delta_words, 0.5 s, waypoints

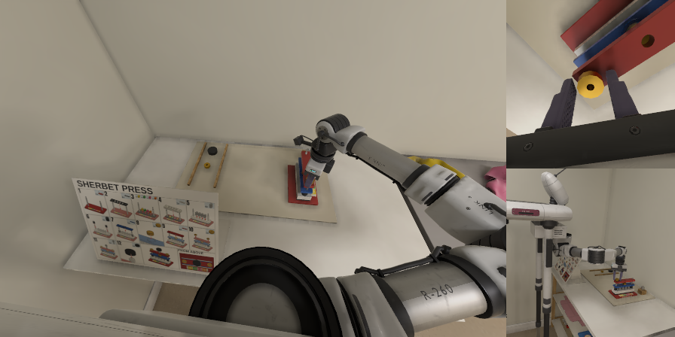R 206 511 378, -1 100 0, 52 0 86, 37. Base. Head 7 50. Camera 1460, 0 77 64, 100 0 0

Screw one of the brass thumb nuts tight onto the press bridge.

R right 0 ccw 66 B500500500
